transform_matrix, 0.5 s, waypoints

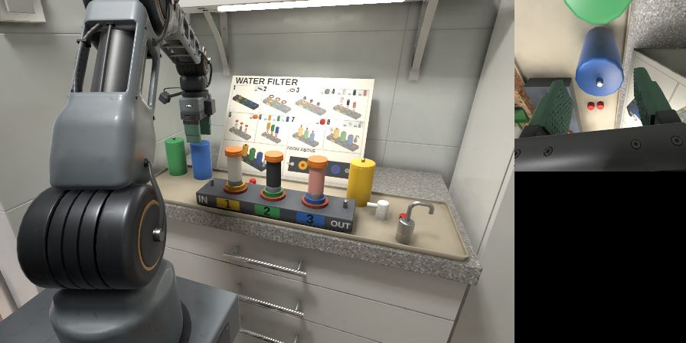R 544 172 132, 0 0 -100, 99 17 0, 68. Camera -133 -261 364, 85 33 -40, 36 -93 -2
matrix: -0.170 0.985 -0.004 0.544 0.985 0.170 0.000 0.172 0.001 -0.004 -1.000 0.132; gripper: 0.068

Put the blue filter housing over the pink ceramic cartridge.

matrix: -0.171 0.985 0.007 0.543 0.985 0.171 0.005 0.173 0.004 0.008 -1.000 0.093
